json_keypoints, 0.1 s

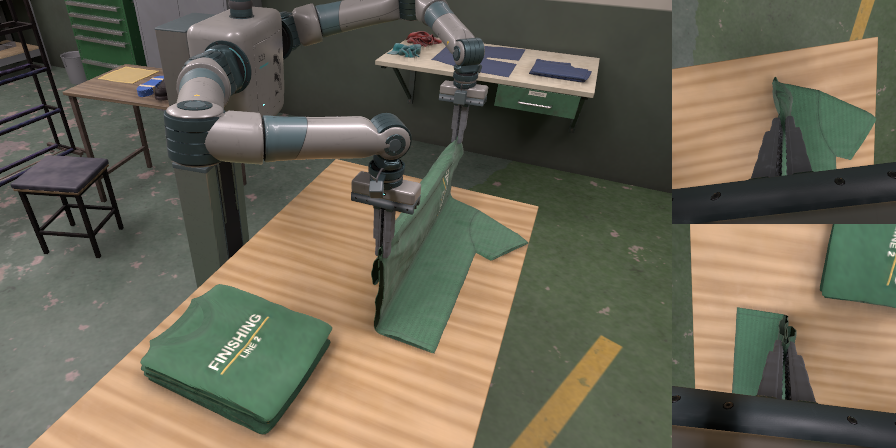R 583 -484 236, 3 0 -100, -99 16 -3, 5. L 679 133 235, 3 0 -100, 99 -16 3, 6. Base. Camera 720 -1303 872, -23 79 -57, 96 29 1
{"right": {"points": [578.8, -483.5, 355.9, 594.8, -485.8, 236.4, 570.4, -482.0, 235.6]}, "left": {"points": [675.9, 134.0, 355.0, 692.4, 131.4, 235.5, 666.6, 135.6, 234.7]}, "base": [0.0, 0.0, 0.000]}

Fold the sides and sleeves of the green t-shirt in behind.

{"right": {"points": [558.7, -480.0, 345.3, 576.4, -483.2, 226.2, 556.6, -480.1, 224.9]}, "left": {"points": [656.9, 136.3, 345.1, 676.8, 133.5, 226.0, 650.2, 137.8, 224.5]}}
